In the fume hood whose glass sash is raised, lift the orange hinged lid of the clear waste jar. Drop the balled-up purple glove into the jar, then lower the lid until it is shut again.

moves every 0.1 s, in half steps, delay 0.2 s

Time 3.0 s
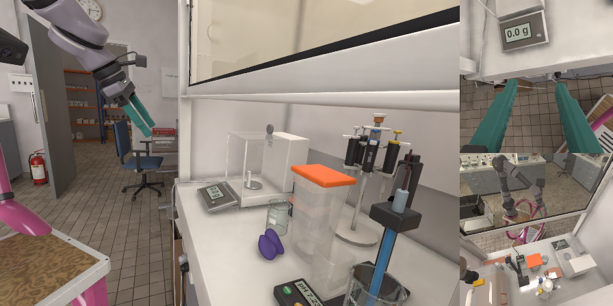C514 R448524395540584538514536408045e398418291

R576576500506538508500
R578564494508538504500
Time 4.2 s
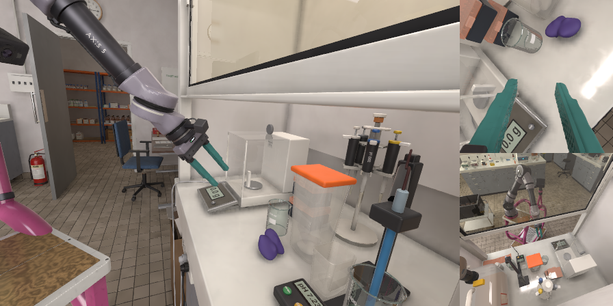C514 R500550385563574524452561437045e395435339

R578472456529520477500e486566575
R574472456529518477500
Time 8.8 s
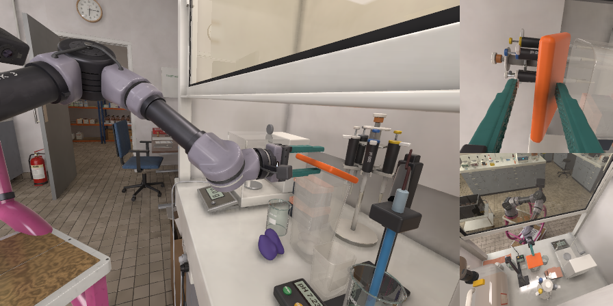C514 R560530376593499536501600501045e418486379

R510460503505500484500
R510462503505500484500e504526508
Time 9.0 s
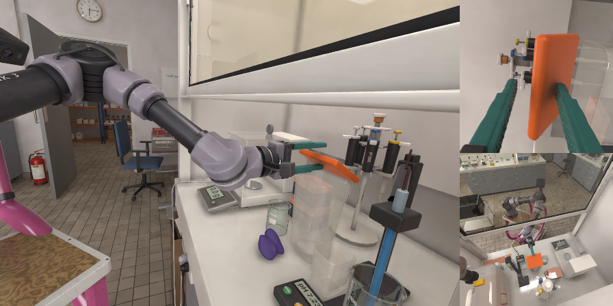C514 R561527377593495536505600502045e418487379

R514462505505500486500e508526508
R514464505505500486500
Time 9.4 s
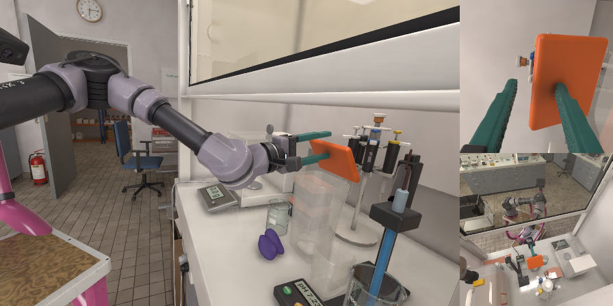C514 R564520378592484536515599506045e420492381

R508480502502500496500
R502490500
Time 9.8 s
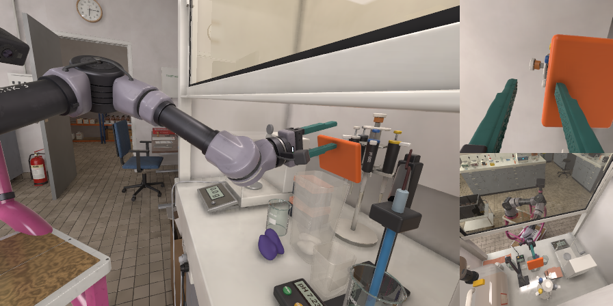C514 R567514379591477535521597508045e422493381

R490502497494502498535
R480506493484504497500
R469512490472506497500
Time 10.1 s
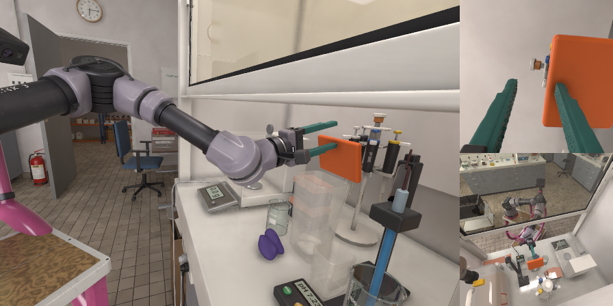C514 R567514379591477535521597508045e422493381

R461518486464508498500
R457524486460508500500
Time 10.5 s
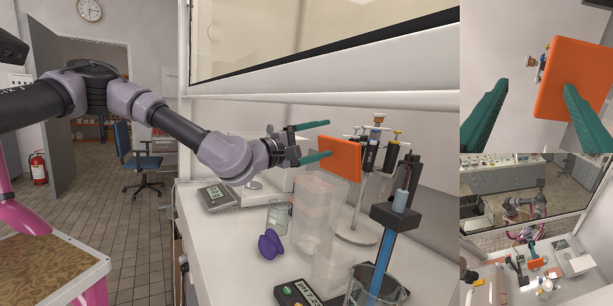C514 R562517377592482535523597490080e416495383

R461538486460502508500
R461540486460502510500
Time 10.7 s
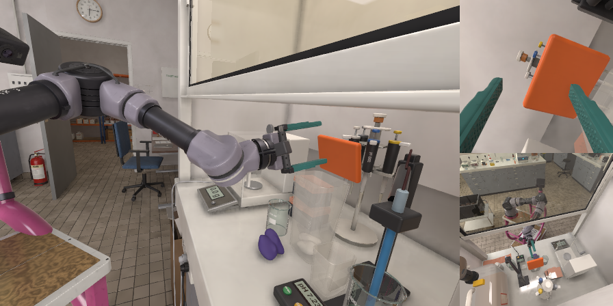C514 R557520376593487535522595476080e412496384

R461544488463500512500
R461546490463496514500
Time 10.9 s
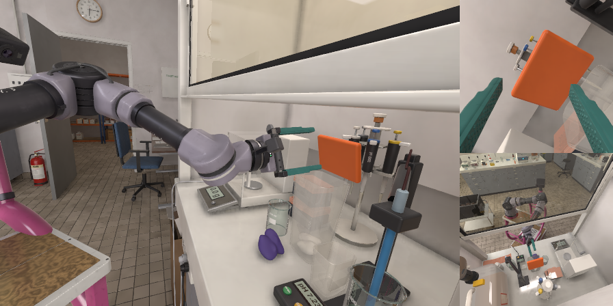C514 R554524374593495536519591463080e408496384

R463548488463494514500
R463548490461494514500
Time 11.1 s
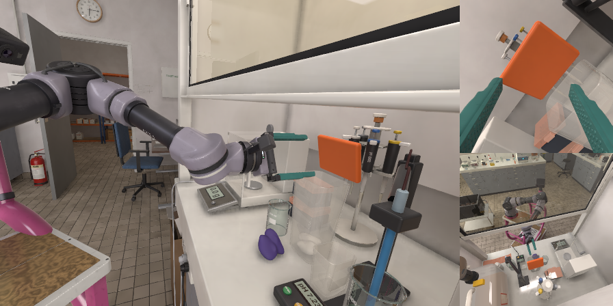C514 R550529373593504536516586451080e405496384

R464550492463492514500
R464552492463490514500
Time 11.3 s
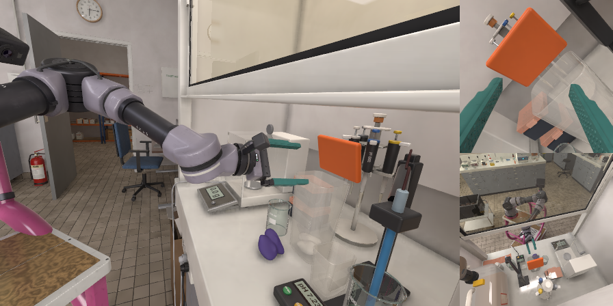C514 R546534372592513536513579440080e403494384

R466552494463488514500e486504503
R466552496463486512500e488508503
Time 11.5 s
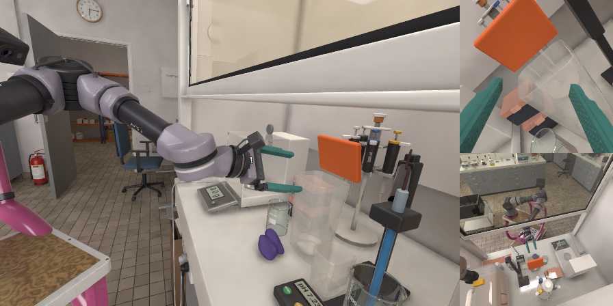C514 R543539371591522536511570430080e400493384

R468554496465484512500e494508502
R470554496465484512500
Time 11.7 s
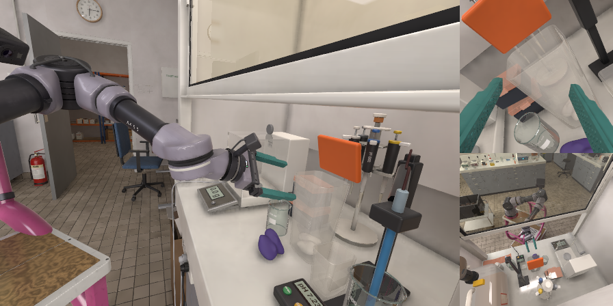C514 R539545371588531537511561422080e399494384

R470554498465482512500
R470552500466480510500
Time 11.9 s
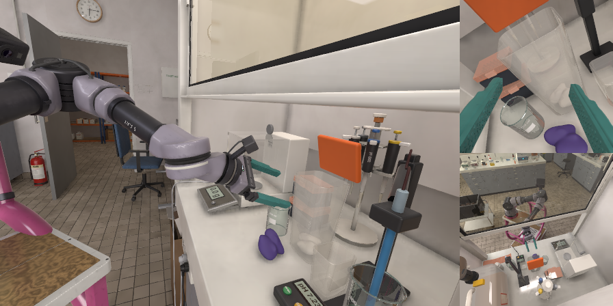C514 R536551370584539537513551415080e398495385

R472552499466478510500
R474554499466478510500
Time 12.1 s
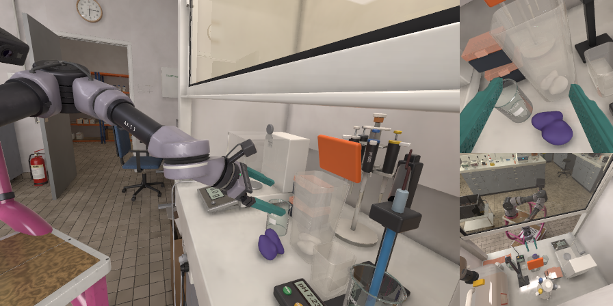C514 R534555370582545536516543411080e398496385

R474554499468476510500e504526506
R476552501468476510500e506528508
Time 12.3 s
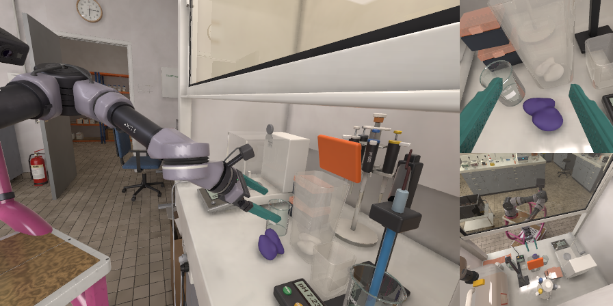C514 R530562370576554536523530407080e398498385

R478550501470476509500e508528506
R480544501474478509500e508524506
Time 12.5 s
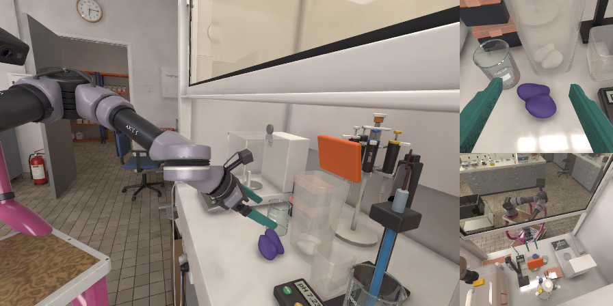C514 R528568370571560536529520407080e398500386

R482538499478480507500
R486530501482484507500
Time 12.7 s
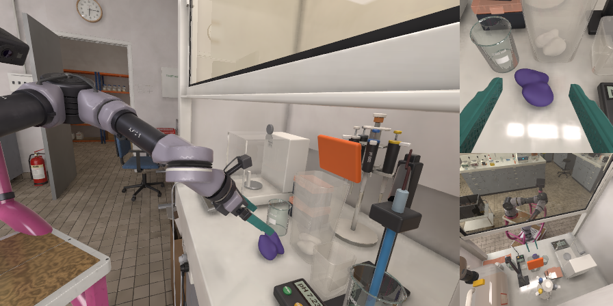C514 R526572370568565535535513407080e399503387

R490522501486488505500
R494512500492492502500
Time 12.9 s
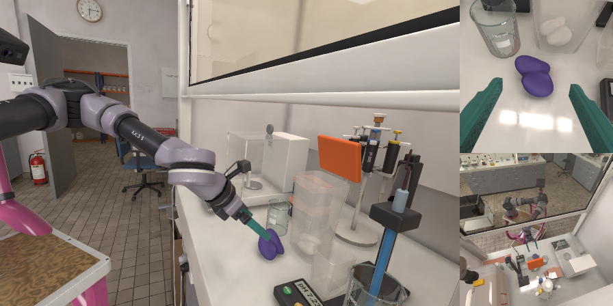C514 R524577370562571534543505410080e399506387

hold
hold
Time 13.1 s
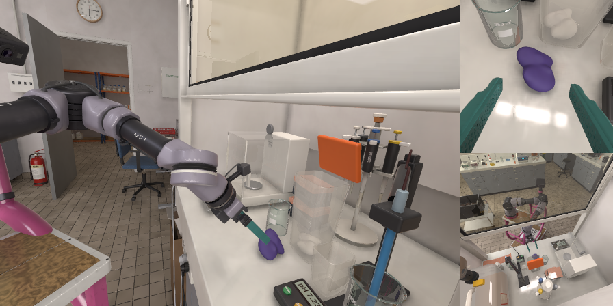C514 R523580371559574533547501412080e400507388

hold
R512512507500496500500
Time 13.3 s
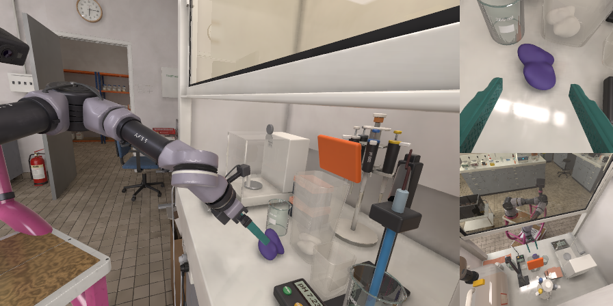C514 R523581371558574533549500413080e400508388

R529530517500494500500
R545548524500492500500
R549554528502492500500e554550501
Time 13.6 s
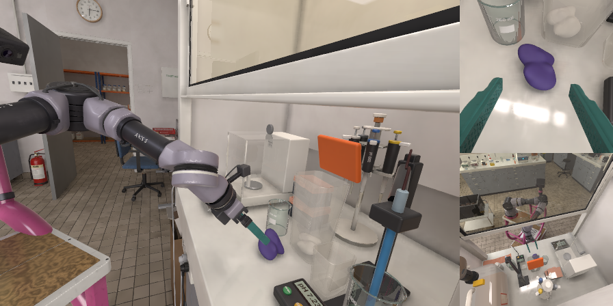C514 R524581371558574533550500413080e401508388

R543552524500494500500
R533538518500496498500
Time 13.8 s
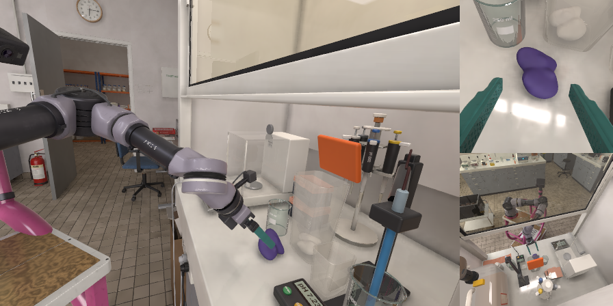C514 R528586374557574535552500415080e406511388

R521524513
R512516507
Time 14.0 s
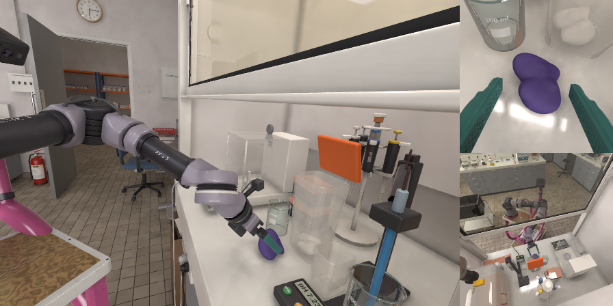C514 R533592376556575536554500416080e411517388

R504506506
hold
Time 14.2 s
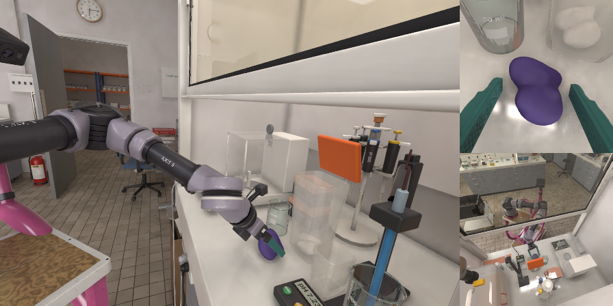C514 R536595378556574536555500416080e413520388

hold
hold
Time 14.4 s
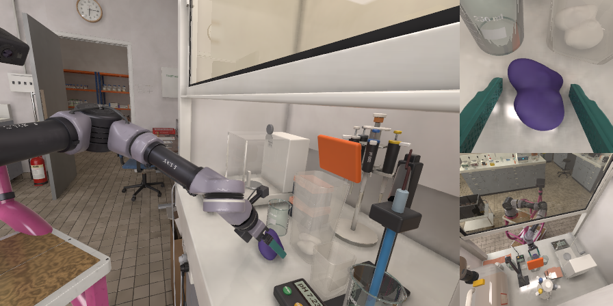C514 R537596379556574537555500416080e414520388

R500500498500500500460
R500500500500500500460
R500502500500498500460
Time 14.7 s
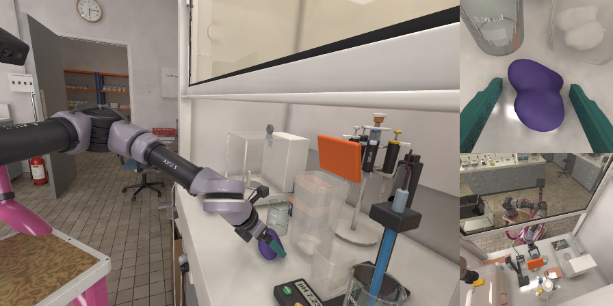C514 R537596379556574537555500416080e414520388

R500500500
hold
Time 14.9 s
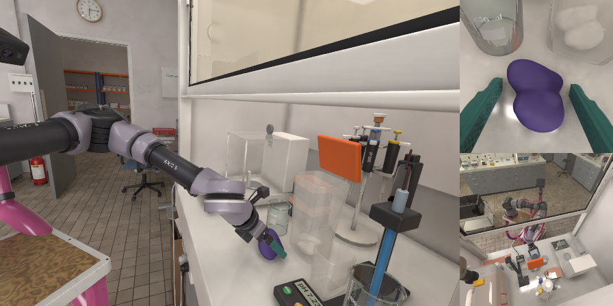C514 R537597379556574537555500416080e414521388

R500496500500500500460
R498484500502502498490
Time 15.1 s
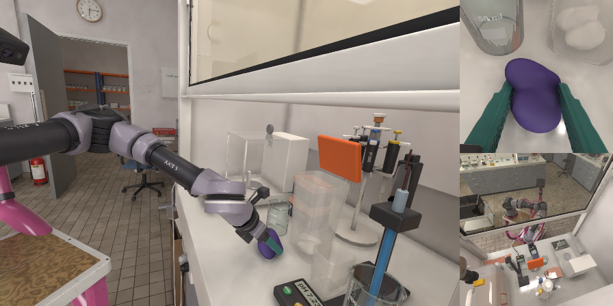C514 R537597379556574537555500417041e415521388

R500468498504502496493
R500444496506502492493
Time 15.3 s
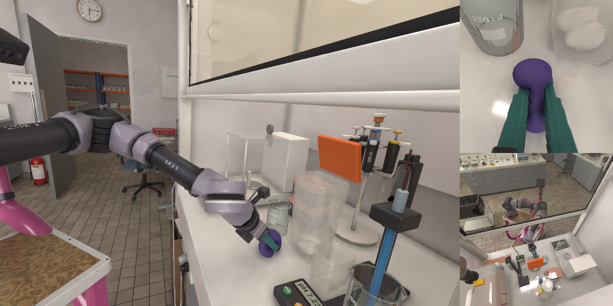C514 R537597379556574537555500417015e415521388

R502424496509504486493e478476501
R504402492515506477490e466478504
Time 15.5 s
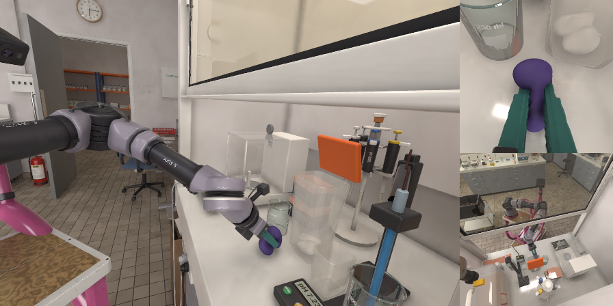C514 R537593379557573538555500416025e414519388

R505392486517510473494e460482504
R507386482518512469495e458486504
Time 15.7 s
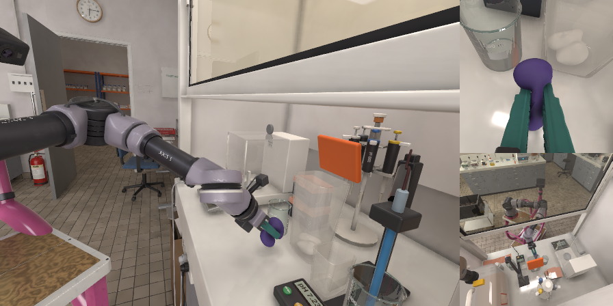C514 R538585378562568539553500415010e412516388

R507388480518514467495e456498504
R507388478516516465490e458506504
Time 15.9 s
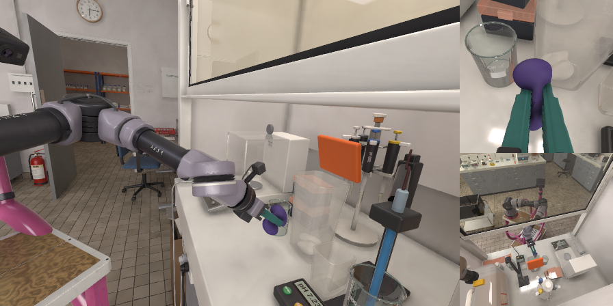C514 R538573377570559541550500413020e408514388

R509386478516516467495e460510504
R513382481514514467500
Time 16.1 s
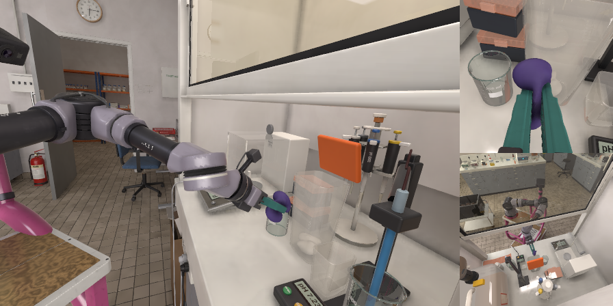C514 R539565375576550541547500412009e404513388

R525384487514512467500
R548402502512510469493
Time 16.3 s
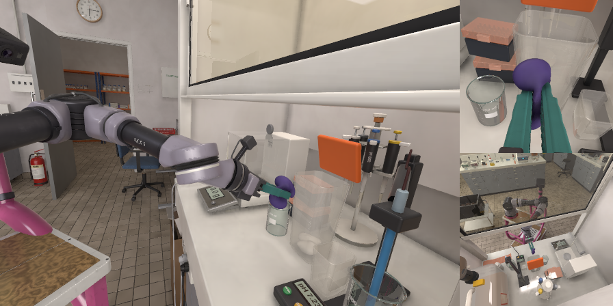C514 R540551372585536538541501409008e400514389

R573426514509506476500
R581462524505504484500
